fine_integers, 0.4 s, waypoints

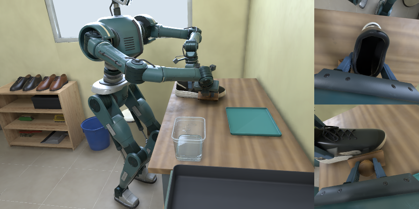R 525 23 53, -13 69 -71, 99 15 -3, 36. L 410 89 75, 0 1 -100, -18 98 1, 69. Base. Camera 853 -1054 517, -46 78 -42, 87 48 -7
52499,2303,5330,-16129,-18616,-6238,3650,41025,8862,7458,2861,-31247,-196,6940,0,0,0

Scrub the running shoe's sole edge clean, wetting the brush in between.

52186,2347,5250,-16064,-18608,-6175,0,40954,8934,7458,2252,-31310,-190,6136,-10,-16,0
